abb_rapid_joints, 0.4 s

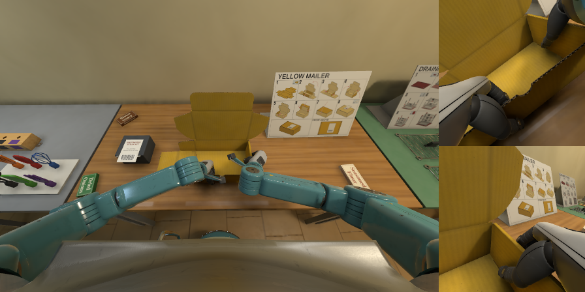R joints 38 28 -79 107 -14 -97 141, 456 -133 31, 49 21 -85, 53 -84 10, 8, tips 17 33 124, 21 61 125, 4 51 128. L joints 33 24 -66 113 15 -83 72, 360 31 16, -23 -17 -96, -97 4 22, 0, tips 17 -36 124, 21 -50 124, 5 -50 123. Torso joints 348. Base. Head 0 55. Camera 126 0 593, 58 0 -82, 0 -100 0
T_ROB_R: MoveAbsJ [37.9,28.0,-78.7,107.4,-14.1,-96.7,140.6], vmax, fine, tool0;
T_ROB_R: g_MoveTo 8.2;
T_ROB_R: Set_thumb [17.2,32.8,123.7];
T_ROB_R: Set_index [20.6,60.6,125.2];
T_ROB_R: Set_middle [4.4,51.4,127.7];
T_ROB_L: MoveAbsJ [32.5,24.0,-66.1,112.7,15.4,-83.2,72.3], vmax, fine, tool0;
T_ROB_L: g_MoveTo 0.0;
T_ROB_L: Set_thumb [16.7,-35.9,124.0];
T_ROB_L: Set_index [20.6,-49.8,123.8];
T_ROB_L: Set_middle [4.6,-49.6,122.5];
Set_torso [347.7];
Set_base [0.0,0.0,0.0];
Set_head [-0.1,54.8];

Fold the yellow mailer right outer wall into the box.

T_ROB_R: MoveAbsJ [37.6,26.6,-79.2,106.7,-15.4,-100.0,140.0], vmax, fine, tool0;
T_ROB_R: g_MoveTo 0.4;
T_ROB_R: Set_thumb [16.7,46.9,118.6];
T_ROB_R: Set_index [20.0,49.3,121.1];
T_ROB_R: Set_middle [5.3,37.0,119.5];
T_ROB_L: MoveAbsJ [32.1,24.2,-66.4,111.6,15.4,-82.4,72.0], vmax, fine, tool0;
T_ROB_L: Set_thumb [17.2,-54.0,117.0];
T_ROB_L: Set_index [20.5,-41.9,119.8];
T_ROB_L: Set_middle [4.6,-48.3,122.6];
